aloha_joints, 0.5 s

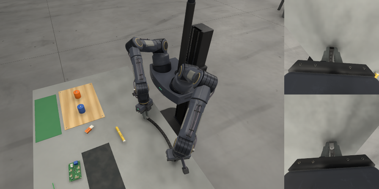R joints -34 78 30 65 -42 60 -39, 394 256 14, -5 13 -99, -92 -38 0, 15. L joints 58 44 13 63 -18 72 -151, 382 594 15, -8 -23 -97, 95 -32 0, 14. Torso joints 527. Base. Camera 727 967 930, -29 -68 -68, -91 41 -1
[1.004, 0.771, 0.228, 1.094, -0.308, 1.263, -2.637, 0.13, -0.598, 1.353, 0.518, 1.135, -0.740, 1.050, -0.685, 0.13, 0.527, 0.000, 0.000, 0.000]

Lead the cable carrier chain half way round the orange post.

[1.003, 0.773, 0.227, 1.090, -0.308, 1.266, -2.637, 0.00, -0.598, 1.352, 0.518, 1.137, -0.740, 1.051, -0.685, 0.00, 0.527, 0.000, 0.000, 0.000]
